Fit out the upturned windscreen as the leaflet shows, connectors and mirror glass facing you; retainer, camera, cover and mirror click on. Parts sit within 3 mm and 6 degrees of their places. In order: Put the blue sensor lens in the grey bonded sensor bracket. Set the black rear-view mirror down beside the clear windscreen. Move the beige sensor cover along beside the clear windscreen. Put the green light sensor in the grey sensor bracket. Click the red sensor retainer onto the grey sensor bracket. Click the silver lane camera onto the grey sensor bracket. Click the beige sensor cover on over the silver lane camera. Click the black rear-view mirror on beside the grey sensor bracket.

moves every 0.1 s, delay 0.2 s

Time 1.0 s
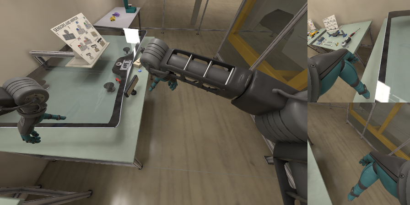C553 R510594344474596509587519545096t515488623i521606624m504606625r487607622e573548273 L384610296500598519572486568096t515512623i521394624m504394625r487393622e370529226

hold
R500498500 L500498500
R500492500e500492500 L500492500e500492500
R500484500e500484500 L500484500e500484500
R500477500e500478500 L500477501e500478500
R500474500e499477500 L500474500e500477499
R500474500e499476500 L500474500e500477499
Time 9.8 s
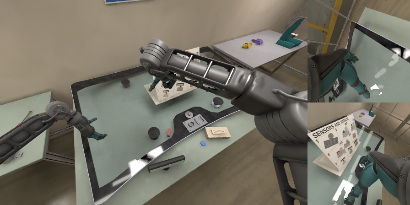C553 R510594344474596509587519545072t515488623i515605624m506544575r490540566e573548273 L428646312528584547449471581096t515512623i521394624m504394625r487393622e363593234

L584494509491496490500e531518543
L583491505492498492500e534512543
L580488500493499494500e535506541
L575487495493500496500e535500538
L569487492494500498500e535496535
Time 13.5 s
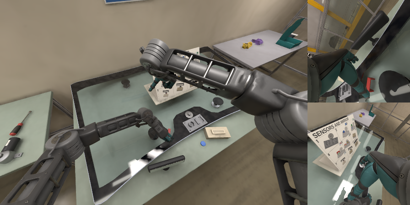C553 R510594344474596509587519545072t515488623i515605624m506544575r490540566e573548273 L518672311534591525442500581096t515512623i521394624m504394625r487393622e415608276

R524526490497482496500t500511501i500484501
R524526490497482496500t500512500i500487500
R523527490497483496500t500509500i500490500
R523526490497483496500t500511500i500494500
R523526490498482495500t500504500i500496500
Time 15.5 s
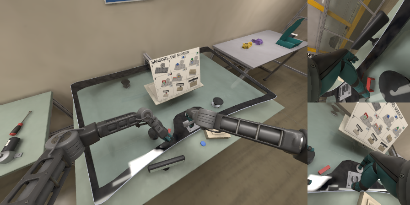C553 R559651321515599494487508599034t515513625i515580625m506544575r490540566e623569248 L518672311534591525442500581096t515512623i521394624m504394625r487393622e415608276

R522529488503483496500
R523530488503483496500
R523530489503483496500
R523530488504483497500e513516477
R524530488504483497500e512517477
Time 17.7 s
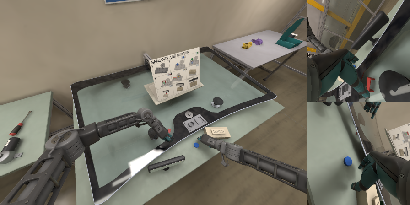C553 R592694305521593531417500555034t515513625i515580625m506544575r490540566e635584225 L518672311534591525442500581096t515512623i521394624m504394625r487393622e415608276

R472506489
R483506493
hold
R500500500
hold
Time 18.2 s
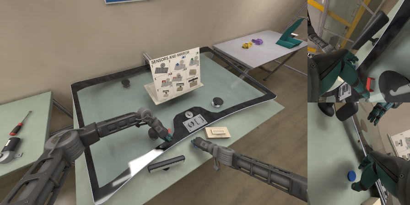C553 R579694300521593531417500555034t515513625i515580625m506544575r490540566e635589223 L518672311534591525442500581096t515512623i521394624m504394625r487393622e415608276

hold
hold
hold
R500507500
R500513499
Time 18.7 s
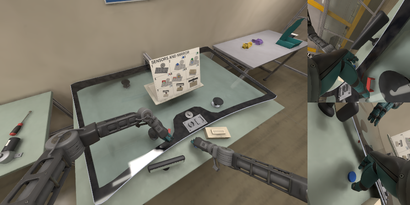C553 R579694300521593531417500555034t515513625i515580625m506544575r490540566e635589223 L518672311534591525442500581096t515512623i521394624m504394625r487393622e415608276

R500514498
R501510499
R500505500
hold
Rt500501500
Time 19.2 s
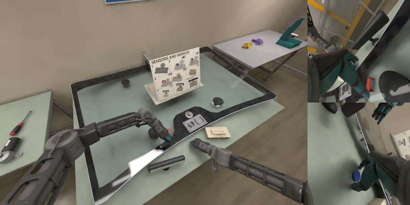C553 R580699300521593531417500555034t515512624i515580625m506544575r490540566e634594222 L518672311534591525442500581096t515512623i521394624m504394625r487393622e415608276

Rt500508500i500494500
Rt500514500i500488500
hold
Rt501501500i500498500
Rt502505499i501494499m500500498r500500499
Rt502506499i501492499m500500497r500500497
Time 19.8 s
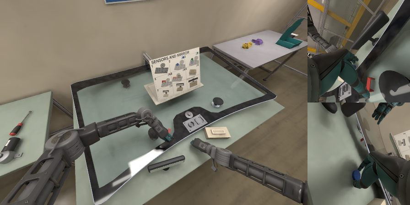C553 R579699300521593531416500555020t513523625i515572625m506544574r490540566e634594222 L518672311534591525442500581096t515512623i521394624m504394625r487393622e415608276

Rt502507499m500500497
Rt502507499i501493499m500500497r500500497
Rt501508499i501492499m500500497r500500497
Rm500500497
Rm500500497r500500497
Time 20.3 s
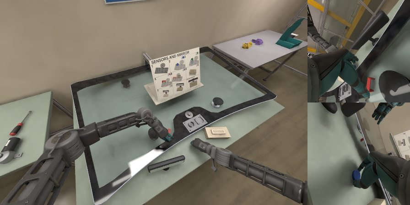C553 R579699300521593532416500555018t514523624i515570625m506544570r490540562e634594222 L518672311534591525442500581096t515512623i521394624m504394625r487393622e415608276

R501500499
R501489499i501492498m500500497r500501498
R501475499t501506499i501493499
R501466500t501505499i501495499m500501499r500501499
R500466502m500500501r500501501
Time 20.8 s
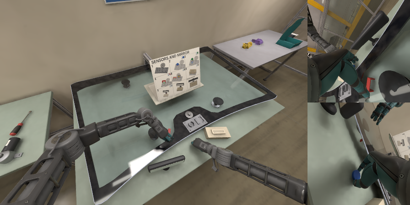C553 R580694300521593531417500555018t514523625i515570626m506544566r490541559e635591221 L518672311534591525442500581096t515512623i521394624m504394625r487393622e415608276

R497469511500504500500t500505499m500500502
R495472523500509500500r500500502
R492478535500514501500
R491483543500517500500
R491488546500518500500
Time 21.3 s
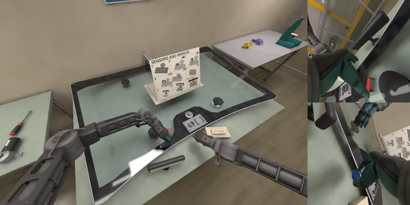C553 R578679308524593529424500565019t514523625i515570626m506544567r490542560e636585223 L518672311534591525442500581096t515512623i521394624m504394625r487393622e415608276

R491491546500518500500
R491495545500518500500
R491498543500517500500t500506499i500494499
R494505532500512500500t500507499r500500499
R497511519501507500500i501493498m500500499
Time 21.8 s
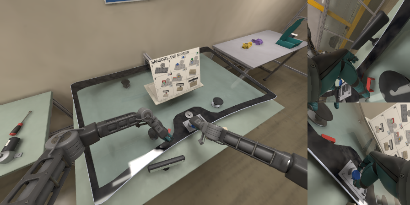C553 R574675332532593519448500586019t514523625i515570626m506544567r490542560e625590241 L518672311534591525442500581096t515512623i521394624m504394625r487393622e415608276

R499510507501504499500t500508498i501492498m500500498r500501498
Rt501505499i501495499m500500499
R500500501t500505499r499500500
Rm500500502r500499501
hold
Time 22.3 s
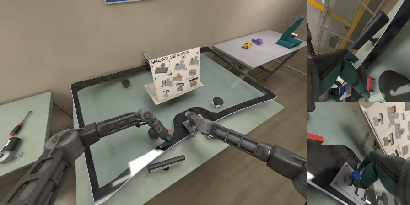C553 R573678337534593517455500589019t514523624i515570625m506544566r490542558e621593246 L518672311534591525442500581096t515512623i521394624m504394625r487393622e415608276

Rr500500501
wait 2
R501502497499500500500
R503505495
R503506496
R502506497499500499500
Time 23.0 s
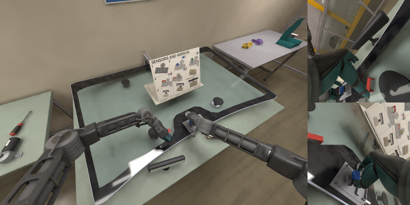C553 R573679336534593516455501589019t514523624i515570625m506544568r490542560e622594245 L518672311534591525442500581096t515512623i521394624m504394625r487393622e415608276

R501504499
R501502500
hold
R500500500
R499501499
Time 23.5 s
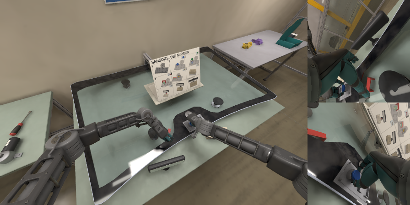C553 R574681335535593515455502589019t514523624i515570625m506544568r490542560e621594245 L518672311534591525442500581096t515512623i521394624m504394625r487393622e415608276

R498501499
R499501500
R500501501
R501504501
R501508500
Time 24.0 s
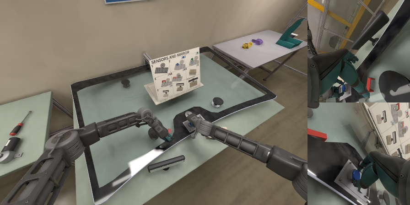C553 R574681335535593515455502589019t514523624i515570625m506544568r490542560e621594245 L518672311534591525442500581096t515512623i521394624m504394625r487393622e415608276

R500511499
R500511500
R500507500
hold
hold
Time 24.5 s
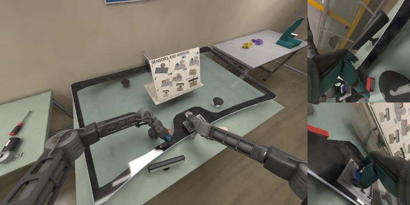C553 R574686335535593515455502589019t514523624i515569625m506544568r490542560e620596246 L518672311534591525442500581096t515512623i521394624m504394625r487393622e415608276

hold
Rt501507499
Rt501508499i500495499m500500499
Ri500494499r500500499
Rt501509498i501493499m500500498r500500498
Rt501506499i501495499
Rt500502500i500498500m500500501r500500501
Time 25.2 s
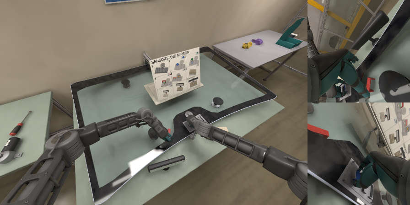C553 R574686335535593516455502589018t514523624i515569625m506544566r490542559e620597245 L518672311534591525442500581096t515512623i521394624m504394625r487393622e415608276

Rt500499500i500501500
Rt500497500i500503500m500500501
Rt500495500i500506500
Rt500495500i500507500m500500502r500499503
Rt501497500i500507501m500500505r500499504
Rt501499500i501506501m500500506r500499504
R500500500t501501500r500499503
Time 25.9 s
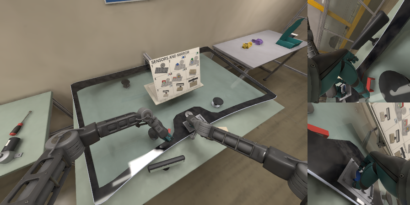C553 R574686335535593516455502589027t514517625i515575625m506544569r490541562e620597245 L518672311534591525442500581096t515512623i521394624m504394625r487393622e415608276

R500492500i501504500m500500502
R500483500m500500501
R500476500i500499500r500500501
R501475500i499497500
R500484500
